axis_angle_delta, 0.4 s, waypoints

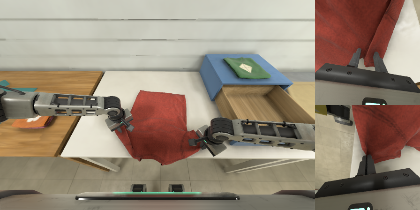R 276 -221 801, 3 -6 -100, 89 45 0, 2. L 372 180 803, 6 4 -100, -59 81 0, 37. Base. Head 0 52. Camera 116 0 1326, 62 0 -78, 0 -100 0

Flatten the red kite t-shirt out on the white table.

right rotation: -0.14 -0.08 -0.99 0.1; gripper: 0.1
left position: 0.0 0.1 0.0; gripper: 3.3
base: 0.0 0.0 0.0
